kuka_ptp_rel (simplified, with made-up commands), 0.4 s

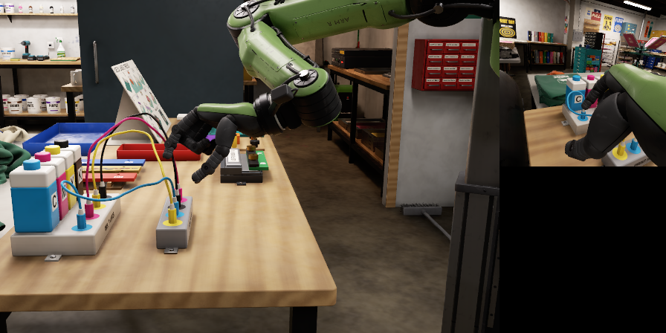R joints -36 79 137 -113 153, 328 -500 188, 45 -45 -77, -22 -89 39, 34, tips 15 13 124, 15 81 125, 7 44 75, -10 40 66. Torso joints 774. Base. Camera 1031 -62 388, -88 -41 -24, -42 91 1

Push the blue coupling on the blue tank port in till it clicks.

END
